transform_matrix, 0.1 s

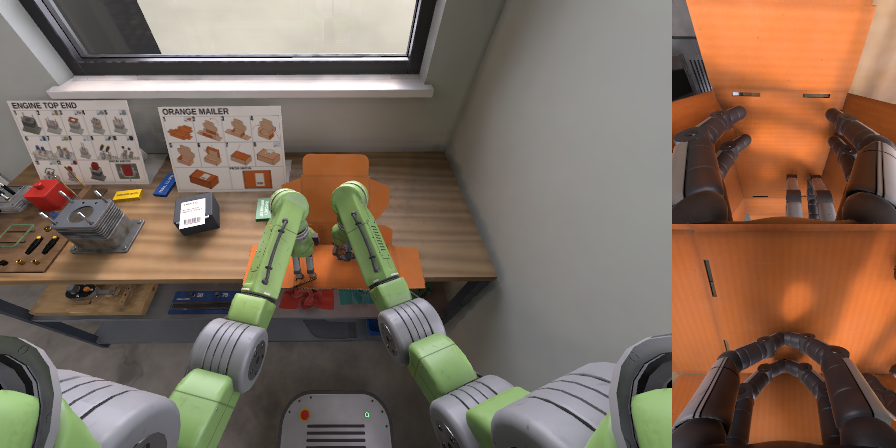R 537 -37 866, 2 -1 -100, 0 100 -1, 0, tips 18 -4 144, 18 5 144, -18 5 145, -18 -4 145. L 506 82 874, 2 -10 -99, 100 -2 2, 88, tips 18 54 147, 18 -50 146, -18 -48 146, -18 64 146. Base. Head 0 52. Camera 106 0 1565, 62 0 -79, 0 -100 0
right matrix: -1.000 0.000 0.024 0.537 0.000 1.000 -0.011 -0.037 -0.024 -0.011 -1.000 0.866; gripper: 0.000; thumb: 0.018 -0.004 0.144; index: 0.018 0.005 0.144; middle: -0.018 0.005 0.145; ring: -0.018 -0.004 0.145
left matrix: 0.020 1.000 0.021 0.506 0.995 -0.018 -0.101 0.082 -0.101 0.023 -0.995 0.874; gripper: 0.088; thumb: 0.018 0.054 0.147; index: 0.018 -0.050 0.146; middle: -0.018 -0.048 0.146; ring: -0.018 0.064 0.146
base: 0.000 0.000 0.000
head: -0.002 0.906

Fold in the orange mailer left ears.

right matrix: -1.000 0.004 0.022 0.534 0.004 1.000 -0.007 -0.038 -0.022 -0.007 -1.000 0.855; thumb: 0.018 0.027 0.123; index: 0.018 -0.038 0.109; middle: -0.018 -0.039 0.109; ring: -0.018 0.040 0.108
left matrix: 0.020 1.000 0.021 0.506 0.995 -0.018 -0.101 0.082 -0.101 0.023 -0.995 0.873; gripper: 0.081; thumb: 0.019 0.052 0.147; index: 0.018 -0.045 0.146; middle: -0.018 -0.043 0.146
